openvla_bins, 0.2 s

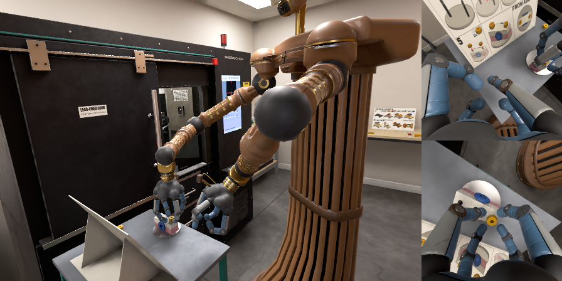R -176 340 1028, 5 98 21, 58 14 -80, 42, tips 0 -30 179, 30 0 179, 0 32 178, -30 0 179. L -53 309 844, -65 76 2, -66 -58 47, 14, tips 0 0 178, 34 0 132, 0 -34 132, -34 0 132. Base. Camera 1492, -5 -97 -22

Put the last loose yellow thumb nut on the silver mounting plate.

128 129 128 128 128 128 60 128 128 128 128 128 128 128 128 128 128 128 128 128 128 128 128 128 128 19 128 128 128 128 128 128 128 128 128 128 128 128 128 128 128
